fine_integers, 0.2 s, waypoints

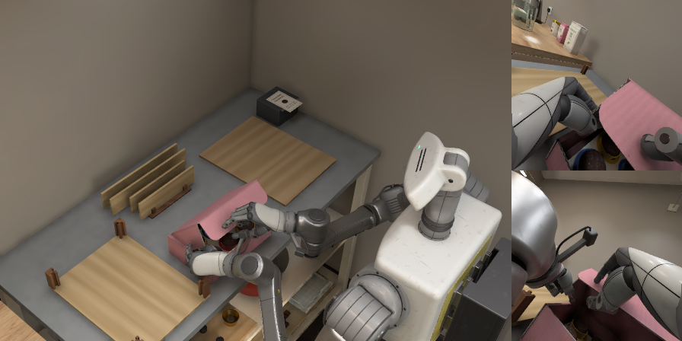R 569 58 167, 67 48 -57, 47 33 82, 18, tips 14 26 134, 16 73 135, 7 47 80, -11 44 72. L 648 129 101, 80 -42 -43, -47 -88 -1, 0, tips 17 -42 134, 18 -59 136, 7 -48 68, -11 -46 60. Base. Camera -221 997 1501, 45 -59 -67, -78 -63 4
56894,5775,16660,11307,21872,11445,1797,1446,2578,13446,1625,7268,13515,660,4722,8023,-1073,4364,7182,64822,12887,10138,23867,-6093,15086,0,1716,-4212,13408,1796,-5874,13598,684,-4826,6772,-1092,-4626,6005,0,0,0

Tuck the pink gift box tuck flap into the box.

56854,5805,16753,11317,21876,11420,1975,1417,2501,13443,1525,7668,13614,618,4751,7985,-1071,4364,7192,64780,12859,9988,23832,-6166,15020,0,1705,-5358,13028,2048,-4244,12967,677,-4773,6848,-1089,-4571,6030,-3,-2,-1
